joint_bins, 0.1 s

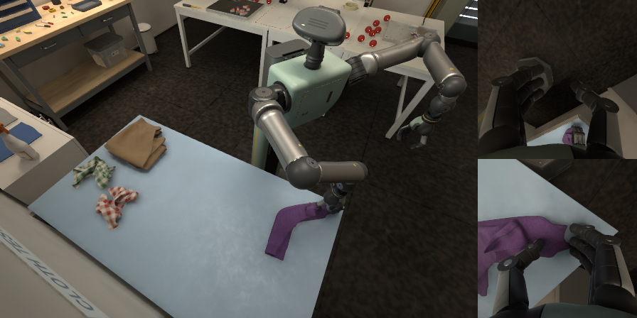R joints 95 17 -117 106 -66 -2 110, 446 -69 822, -1 -4 -100, 38 92 -4, 39, tips 0 -29 145, 23 28 147, 0 28 147, -23 28 147. L joints 146 73 -143 121 -84 12 -62, 406 421 994, 0 0 -100, 97 -23 0, 43, tips 0 31 145, 23 -30 146, 0 -30 147, -23 -30 147. Torso joints 727. Base. Camera 649 -659 1824, -53 29 -80, 48 88 0

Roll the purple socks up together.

128 128 128 128 128 128 128 80 128 128 128 128 128 128 128 128 128 128 128 128 128 128 128 128 128 128 128 89 128 128 128 128 128 128 128 128 128 128 128 128 128 128 128 128
